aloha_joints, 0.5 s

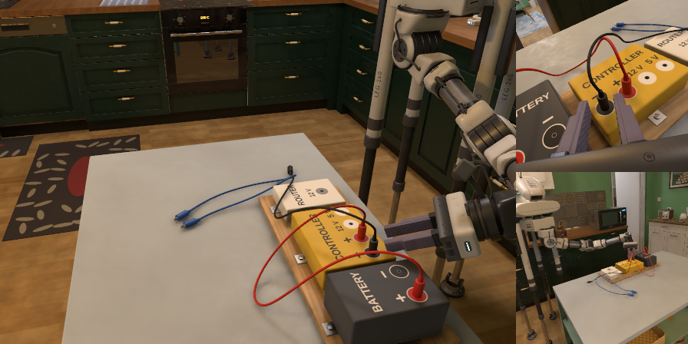R joints -64 67 51 53 68 90 74, 831 286 97, 45 -78 -43, -86 -50 1, 29. Torso joints 571. Base. Camera 1397 530 544, -62 -61 -49, -70 72 0
[-1.114, 1.175, 0.895, 0.931, 1.193, 1.576, 1.298, 0.26, 0.571, 0.000, 0.000, 0.000]

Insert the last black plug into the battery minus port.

[-1.205, 1.283, 0.947, 1.166, 1.260, 1.540, 0.786, 0.26, 0.571, 0.000, 0.000, 0.000]
